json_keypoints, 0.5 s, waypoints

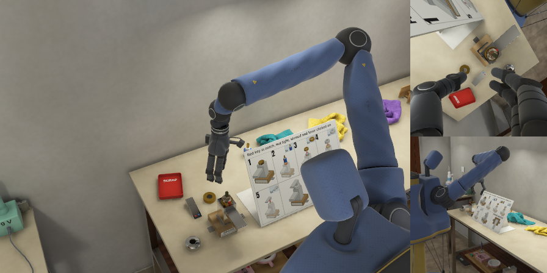R 600 -23 221, -4 6 -100, -61 79 7, 49, tips 0 -37 177, 15 36 178, -15 35 178. Camera -303 623 1316, 64 -42 -64, -56 -83 -2
{"arm": {"points": [605.4, -30.1, 340.7, 621.5, -50.7, 218.5, 579.1, 4.1, 223.5], "thumb": [0.0, -36.7, 176.6], "index": [15.2, 35.6, 177.8], "middle": [-15.2, 34.9, 177.9]}}

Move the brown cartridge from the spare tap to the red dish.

{"arm": {"points": [539.1, -29.9, 347.5, 537.4, -51.6, 224.4, 540.8, 17.4, 231.8], "thumb": [0.0, -36.4, 176.7], "index": [15.2, 35.4, 177.7]}}
